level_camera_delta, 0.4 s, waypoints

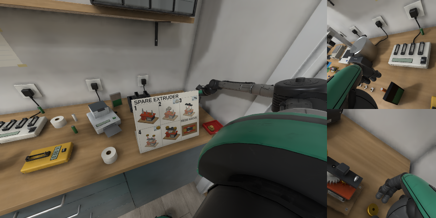R 240 432 643, -9 99 -7, -38 3 93, 31, tips 15 24 124, 24 70 126, 7 70 125, -10 40 66, -21 39 60. L -540 247 181, 0 100 0, 92 0 -38, 96, tips 15 12 123, 21 -106 124, 4 -106 125, -13 -107 122, -28 -104 102. Base. Head -42 33. Camera 477, 4 60 80, 100 -7 0

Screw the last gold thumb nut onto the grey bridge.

R499528499500500500503t500498500i500501499m500502500r500500500l500500499 L500500500 B500500500 E501500
